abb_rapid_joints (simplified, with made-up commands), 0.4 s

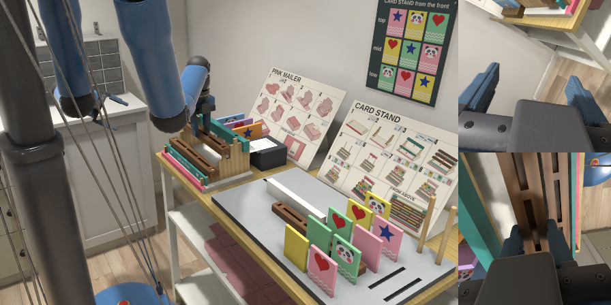R joints -39 16 88 0 -104 139, 433 72 134, 0 0 -100, -99 17 0, 35. L joints 79 -6 95 57 -109 -166, 299 412 129, 71 -49 -50, -63 -13 -76, 94. Torso joints 768. Base. Camera -318 -932 666, 59 67 -44, 75 -66 -1
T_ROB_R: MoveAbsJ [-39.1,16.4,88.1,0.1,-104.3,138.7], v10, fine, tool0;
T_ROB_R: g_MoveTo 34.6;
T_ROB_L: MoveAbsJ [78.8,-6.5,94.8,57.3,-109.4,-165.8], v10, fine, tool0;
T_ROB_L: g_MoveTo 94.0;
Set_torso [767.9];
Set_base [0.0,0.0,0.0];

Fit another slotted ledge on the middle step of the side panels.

T_ROB_R: MoveAbsJ [-39.1,16.3,86.5,0.0,-102.7,138.7], v30, fine, tool0;
T_ROB_R: g_MoveTo 24.8;
